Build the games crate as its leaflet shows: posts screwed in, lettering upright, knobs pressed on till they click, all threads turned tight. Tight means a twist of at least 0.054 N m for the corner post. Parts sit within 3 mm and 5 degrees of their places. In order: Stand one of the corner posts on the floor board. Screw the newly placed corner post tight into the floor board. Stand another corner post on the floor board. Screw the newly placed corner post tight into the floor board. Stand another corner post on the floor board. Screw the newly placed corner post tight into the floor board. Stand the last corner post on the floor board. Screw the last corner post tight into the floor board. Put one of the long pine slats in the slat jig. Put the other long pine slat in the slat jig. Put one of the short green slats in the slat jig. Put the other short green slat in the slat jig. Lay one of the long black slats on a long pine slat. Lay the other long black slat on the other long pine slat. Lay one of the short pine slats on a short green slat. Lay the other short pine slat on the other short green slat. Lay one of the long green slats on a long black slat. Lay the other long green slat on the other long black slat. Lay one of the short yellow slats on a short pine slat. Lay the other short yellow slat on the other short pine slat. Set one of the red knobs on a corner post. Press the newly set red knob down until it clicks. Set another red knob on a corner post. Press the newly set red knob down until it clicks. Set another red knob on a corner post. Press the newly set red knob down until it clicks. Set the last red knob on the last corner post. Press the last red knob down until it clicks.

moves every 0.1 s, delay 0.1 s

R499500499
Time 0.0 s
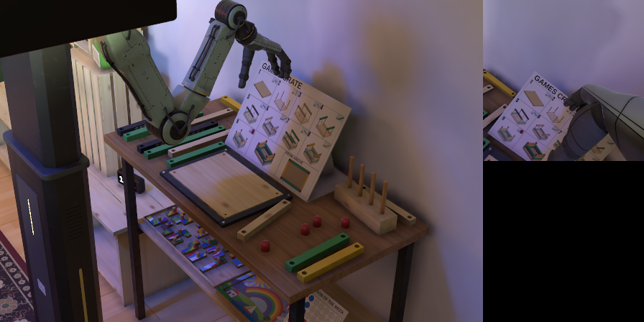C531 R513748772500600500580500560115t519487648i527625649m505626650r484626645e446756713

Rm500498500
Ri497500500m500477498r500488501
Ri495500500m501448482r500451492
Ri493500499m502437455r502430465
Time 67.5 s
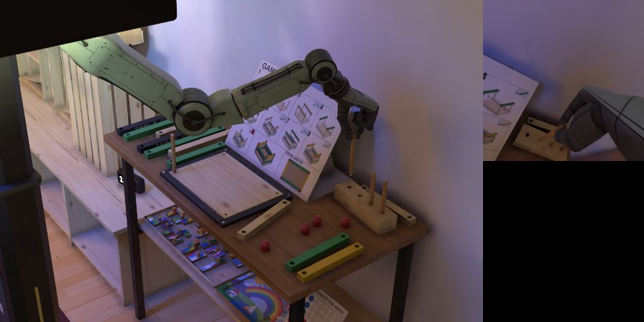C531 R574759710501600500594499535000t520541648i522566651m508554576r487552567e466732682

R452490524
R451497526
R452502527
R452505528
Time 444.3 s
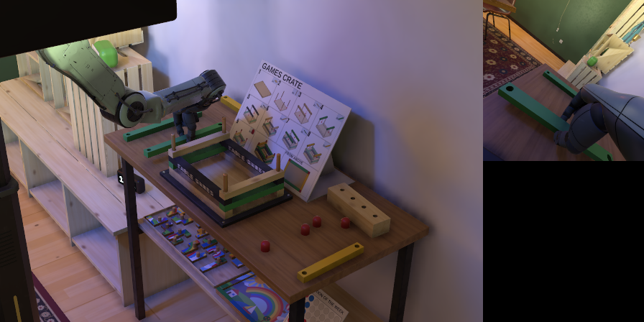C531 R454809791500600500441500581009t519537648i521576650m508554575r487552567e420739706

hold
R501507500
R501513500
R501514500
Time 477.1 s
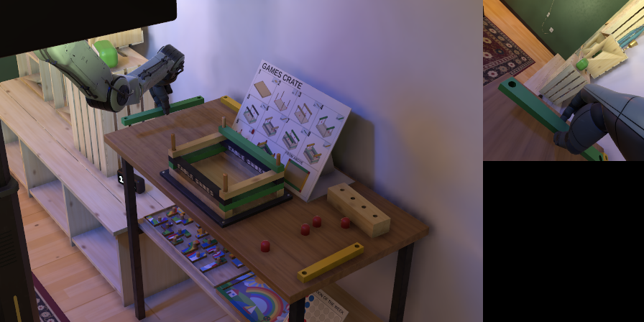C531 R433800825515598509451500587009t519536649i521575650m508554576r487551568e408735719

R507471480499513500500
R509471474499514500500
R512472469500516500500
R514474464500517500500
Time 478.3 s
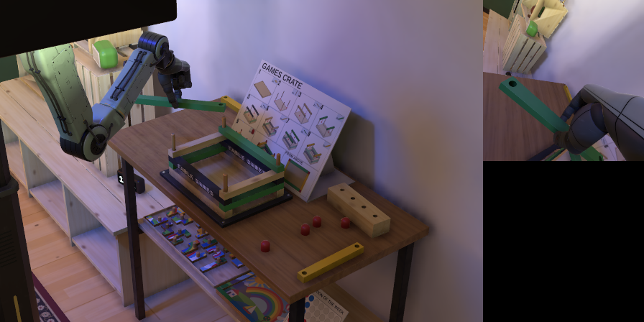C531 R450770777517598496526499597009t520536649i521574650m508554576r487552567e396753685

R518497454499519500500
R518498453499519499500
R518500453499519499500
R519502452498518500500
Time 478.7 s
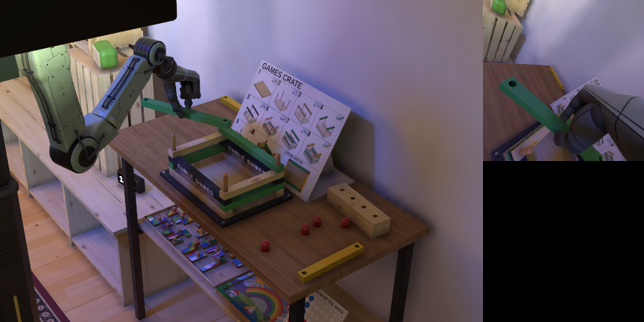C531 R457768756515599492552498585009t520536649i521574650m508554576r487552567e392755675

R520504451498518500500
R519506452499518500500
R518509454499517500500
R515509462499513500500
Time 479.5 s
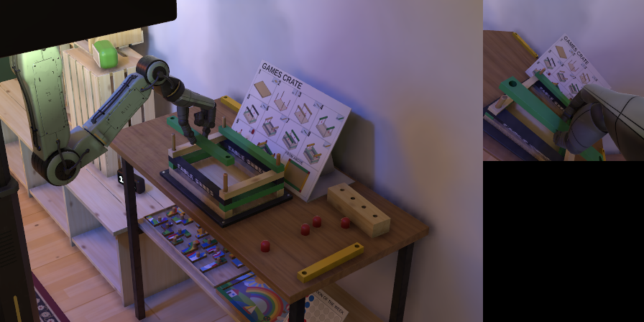C531 R469771725511598486581499559009t520536649i521574650m508554576r487552567e383757663

hold
R499509499500501500500
R497515497501502499500
R497517497501502499500
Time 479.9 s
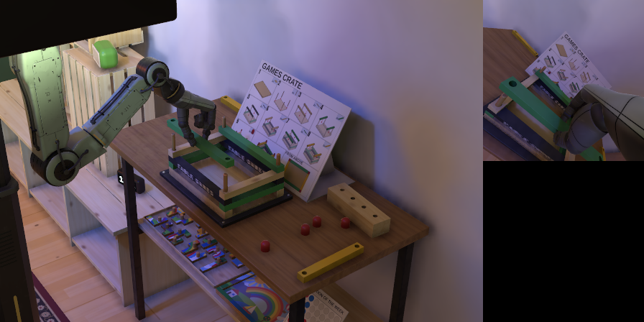C531 R469774724511598486581499558009t520536649i521574650m508554576r487552567e382757663

R498515498
R499513499
R500510500
R500506500
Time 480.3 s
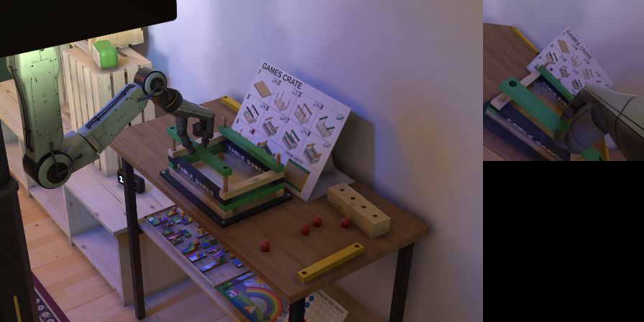C531 R468779723511598486582499557009t520536649i521574650m508554576r487552567e378756659

hold
R500501500
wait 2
R500503500
R500506500
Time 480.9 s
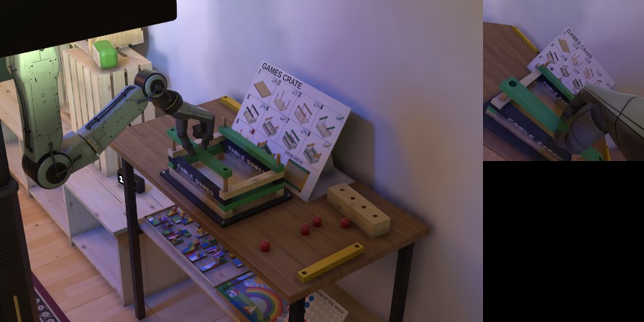C531 R468780723511598486582498557009t520536649i521574650m508554576r487552567e378756659

R500507500
R500506500501500500500
R500506500t504523492i503478492
R500507500
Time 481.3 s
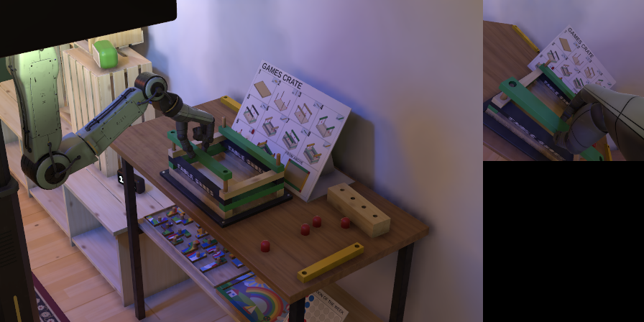C531 R468783723511598487582498557009t520536649i522574650m508554576r487552567e377756658

R500507500
R500507500
R500506500
R500506500
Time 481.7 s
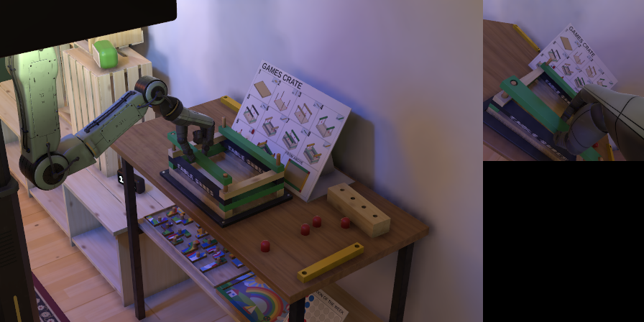C531 R468785723511599487582498557009t520536648i521574650m508554576r487552567e376756658

R500506500
R500507500
R500507500
R500506500
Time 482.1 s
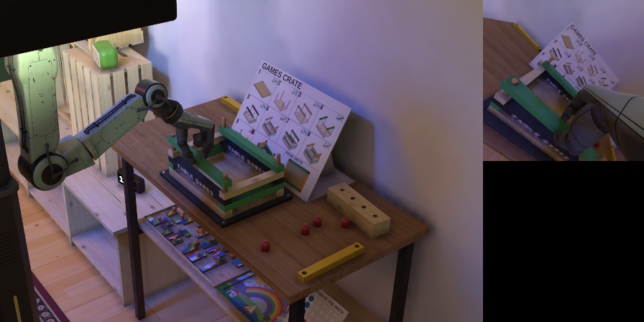C531 R468788723511599487582498557009t520536648i521574650m508554576r487552567e376756657

R500506500
R500507500
R500507500
R500506500
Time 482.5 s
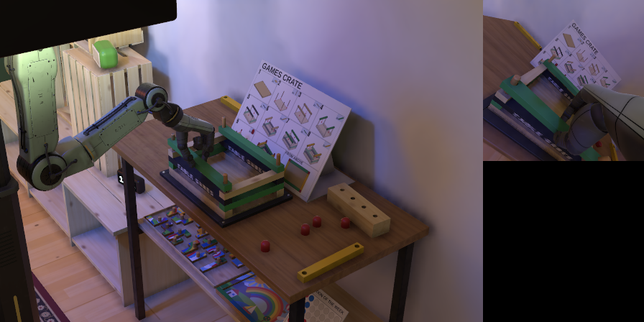C531 R468790723511599487582498557009t520536648i521574650m508554576r487552567e375756657

R500506500
R501505500
R501503500
R500502500
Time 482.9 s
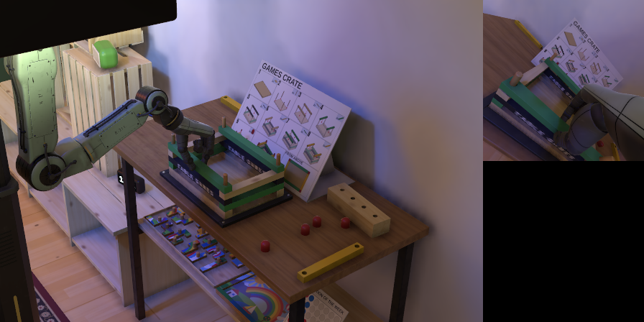C531 R468792723511599487582498557009t520536648i521574650m508554576r487552567e375756656

hold
hold
Rt503513497i502488497
Rt500501500i500499500
Rt500499500i500501500
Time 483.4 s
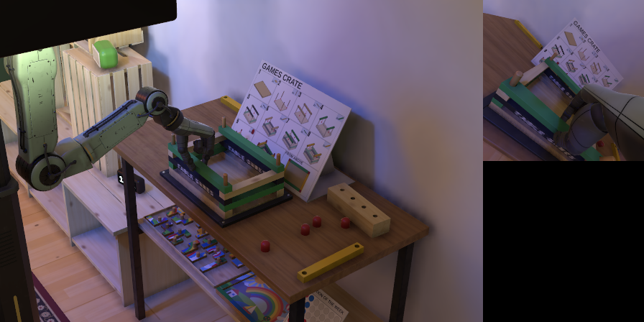C531 R468793723511599487582498557010t520535648i521575651m508554576r487552567e375756656

hold
Rt500500499
Rt501499500i500501500
Rt500496500i499504500
Rt500494500i499507499m500499506r500498505
Rt500496500i499505499m500499505r500497508
Rt500500501i500502500m500499509r500497508
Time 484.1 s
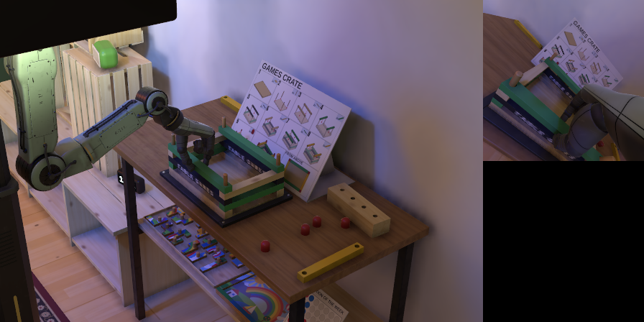C531 R468793723511599487582498557017t519530648i520580650m508553577r487551568e375756656

Rt500502500r500499507
Rm500500506
Rr500500503
Rm500500503
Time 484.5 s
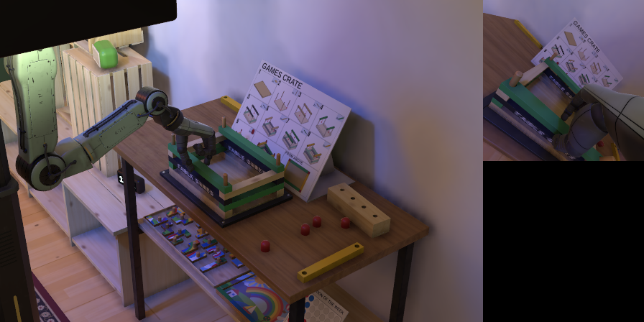C531 R468793723511599487582498557018t520530649i520583650m508552586r487548578e375756656

hold
R500496500
R500485500
R504474497500503500500
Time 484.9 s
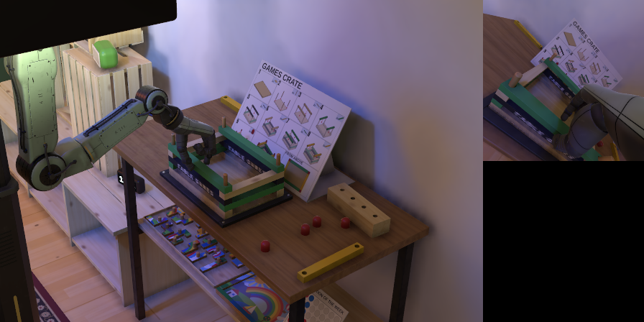C531 R468791723511599487582498557018t520530648i520583650m508552589r487548579e375756656

R511465491501509501500
R521465482503513502500
R532474473503516502500
R539483467503517502500
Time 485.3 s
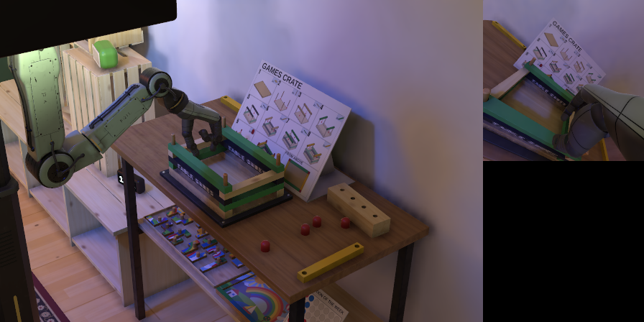C531 R474776718508599489590497544018t520530648i520583650m508552589r487548579e380757661

R541491464503518502500
R541498463503518501500
R541502463503518501500
R541504464503519500500
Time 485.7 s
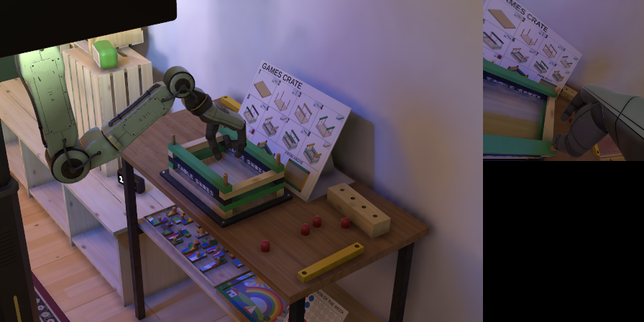C531 R492773702502600494598499519018t519530648i520583650m508552589r487548579e389756666

R541507464503519500500
R540510465503519500500
R539512465503519499500
R538513465503519498500
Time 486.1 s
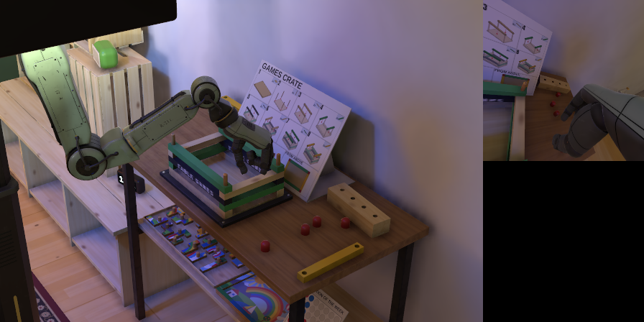C531 R509776687500600499600500490018t519530648i520583650m508552589r487548579e401755667

R538514465503518498500
R538517466503518498500
R537519466503519498500
R537521467503519497500
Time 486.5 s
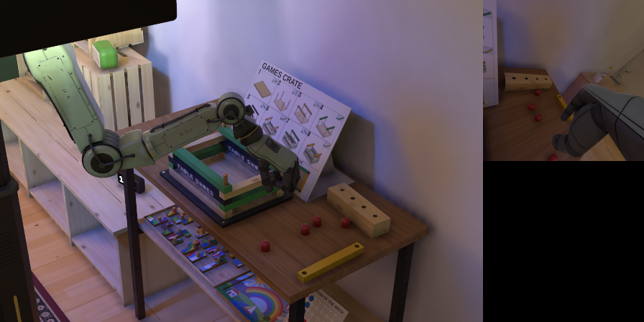C531 R526782671502600505593500463018t519530648i520583650m508552589r487548579e412752666

R537523467503519497500
R536526467503518497500
R535528467503518496500
R533529470502517496500
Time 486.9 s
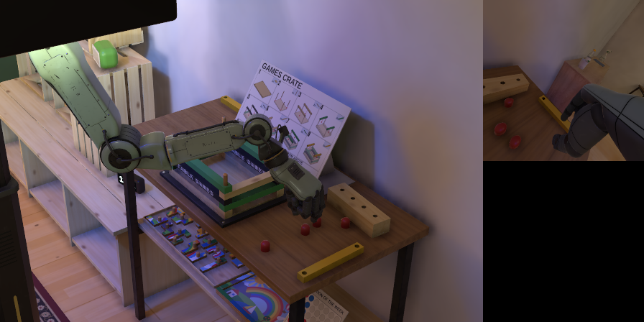C531 R542792657506599509579501439018t519530648i520583650m508552589r487548579e424747664

R529528474502515497500
R525526478501513497500
R519522483500510497500
R513516489500507498500
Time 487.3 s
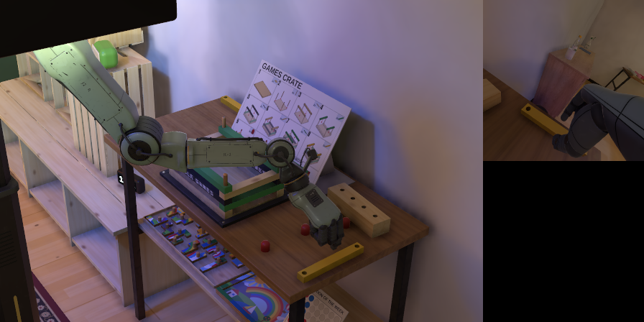C531 R554804646512599511564501423018t519530648i520583650m508552589r487548579e438740662

R506509495500504498500
hold
hold
R500501500500500500500
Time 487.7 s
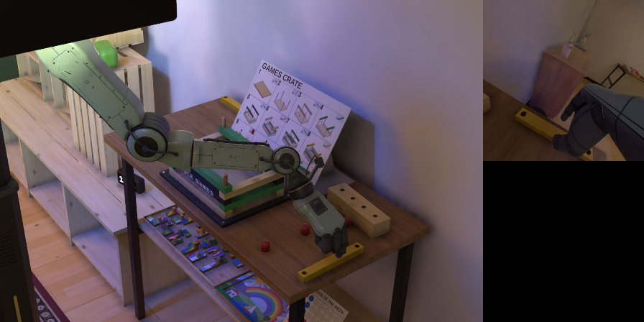C531 R557806644514598510560500420018t519530648i520583650m508552589r487548579e442737661

hold
R501504500
R501510501
R501515501
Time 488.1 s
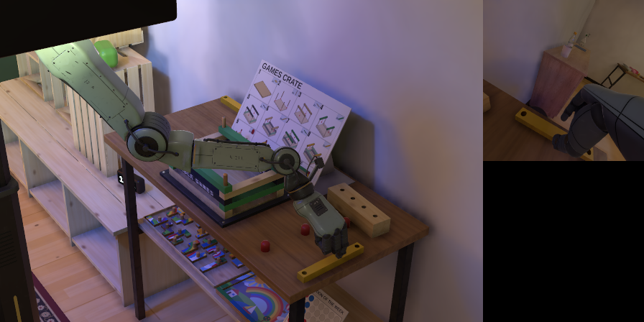C531 R557807644514598510560500420018t519530648i520583650m508552589r487548579e442737661

R501518500
R501518500
R500516500
R500512500
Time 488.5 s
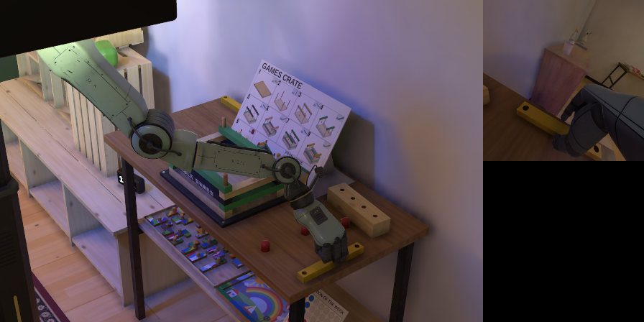C531 R557815644514598510560500420018t519530648i520583650m508552589r487548579e445735661

R500506500
hold
hold
Rt500501501i500497500
Rt500504500i500494500
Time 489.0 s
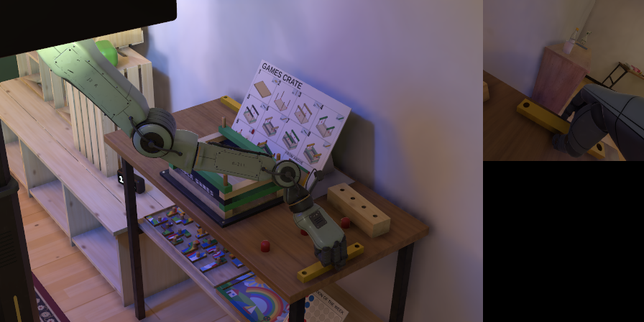C531 R557817644514598510560500420018t519530648i520583650m508552589r487548579e446734661

Rt500505500i500494500
Rt500505500i501494500
Rt500504500i501493500
Rt500504499i501494498
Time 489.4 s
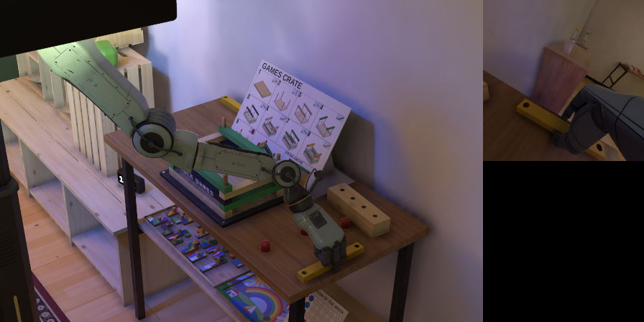C531 R557817644514598510560500420011t520534649i520577651m508552589r487548579e446734661

Rt501512496i502486495m500500497r500501497
Rt502521493i503479492m500499496r500500496
Rt502523492i503479492
Ri504479493m500500496r500500497
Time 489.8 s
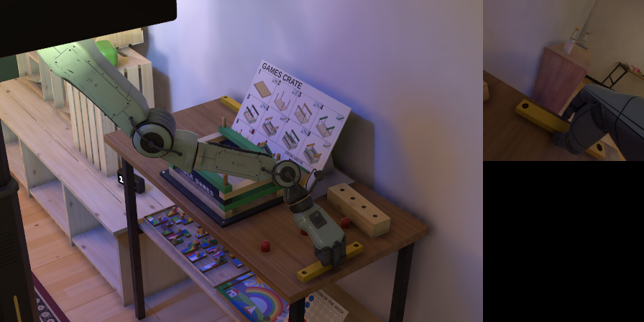C531 R557817644514598510560500420009t520535648i521574650m508552587r487549577e446734661

Rm500500496r500500497
Rt503522493m500500496r500500497
Ri503477492m500500496r500501497
R501499500t503521494m500500496r500501497
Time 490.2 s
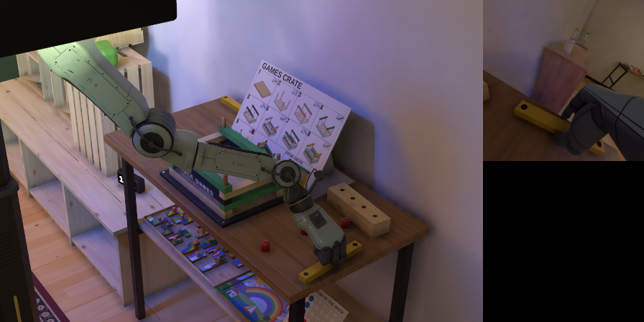C531 R557817644514598510560500420008t519536648i522575650m509552582r487548573e446734661

R501490500
R499481502m500501497r500501497
R493474508
R487470515
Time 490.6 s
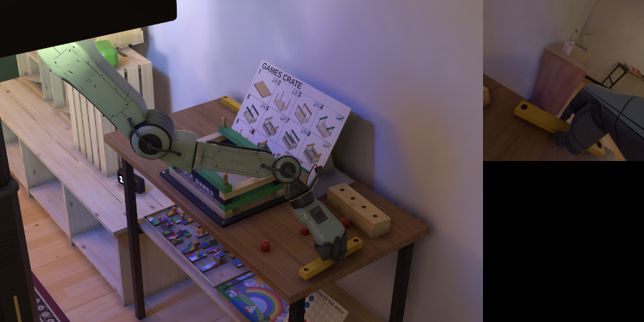C531 R557812644514598510560500420008t519536648i522574650m509552578r487550570e444736661

R482469522t504522493i503478492m500502499r500502499
R478470528
R475473533
R474474534
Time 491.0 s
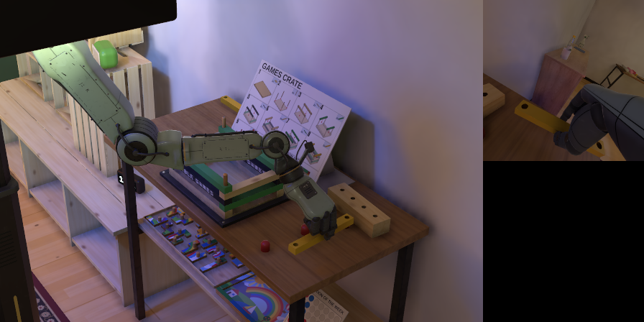C531 R549798653515598510560499420009t519536648i521574650m509554576r487552567e433743665

R473476534
R473477534
R472479535
R471480536501501501500
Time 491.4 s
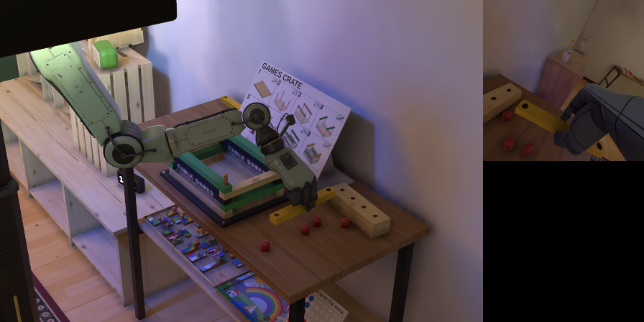C531 R538786668515598510560499420009t520536648i521574650m509554576r487552567e424747670

R471481536
R471482537
R471484538
R471486537
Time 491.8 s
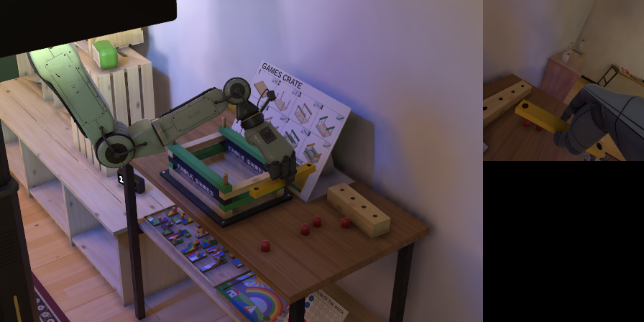C531 R525777684515598510559499420009t520536648i521574650m509554576r487552567e417750674

R471490536
R472495535
R478501528500501501500
R486506519
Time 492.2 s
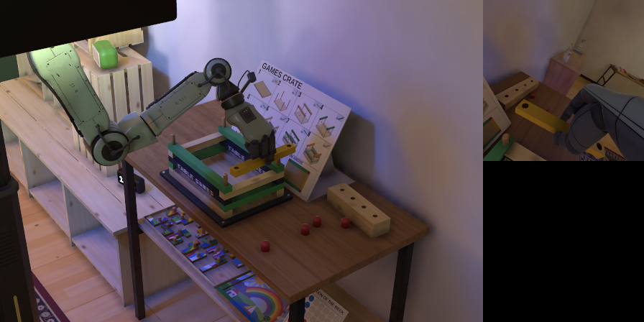C531 R512772700515598510559499419009t520536648i521574650m509554576r487552567e412751678

R493506510
hold
hold
R498506505500501501500
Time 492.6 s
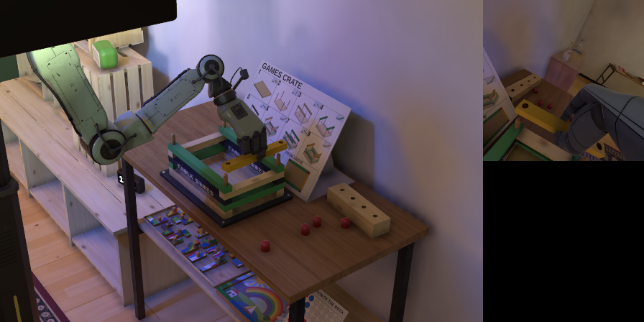C531 R508774705515598510559500419009t520536648i521574650m509554576r487552567e410751680

R495511509499501500500
R495513508499501500500
R497513505
R499512502
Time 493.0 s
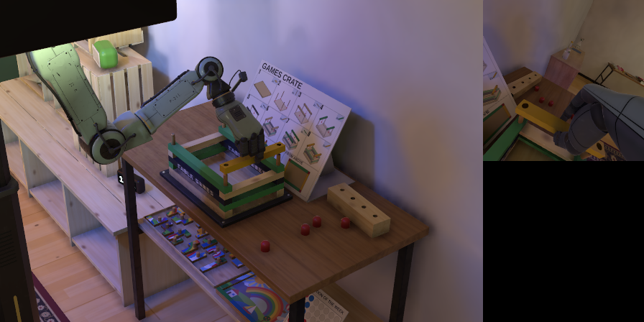C531 R506777708514599509557499418009t520536648i521574650m509554576r487552567e409751680

R500510500
hold
R500502500
hold
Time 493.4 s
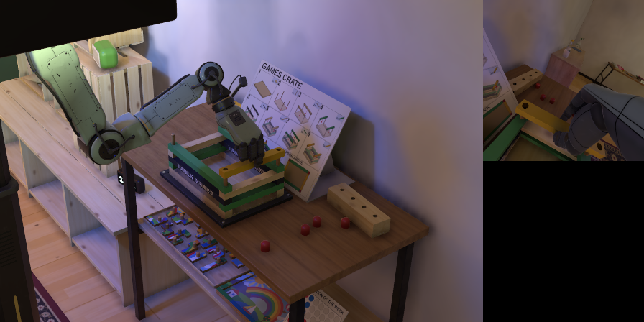C531 R506781708514599509557499418009t520536648i521574650m509554576r487552567e409751680

hold
Rt504522493i503479492
R500503500500501499500
R499506500
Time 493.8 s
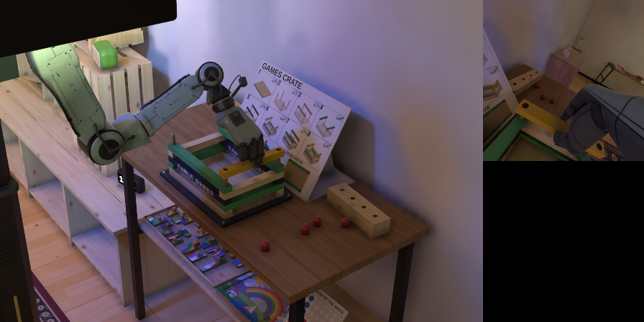C531 R506781708514599509557499418009t520536648i521574650m509554576r487552567e409751680

R499507500
R500507500499500500500
R500506500
R500506500
